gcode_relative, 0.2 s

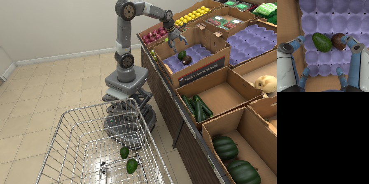R 270 330 463, 40 30 -86, 5 -95 -31, 103, tips 0 -58 123, 58 0 123, 0 58 123, -58 0 123. Camera 523 -606 907, -40 59 -70, 85 52 -4

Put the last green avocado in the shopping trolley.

G91 G1 X7.0 Y6.3 Z-17.1 A0.0 B0.0 C0.5 S109.3
M100 (thumb) 0.0 -2.4 0.2
M100 (index) 2.7 0.0 0.1
M100 (middle) 0.0 2.7 0.1
M100 (ring) -2.7 0.0 0.0
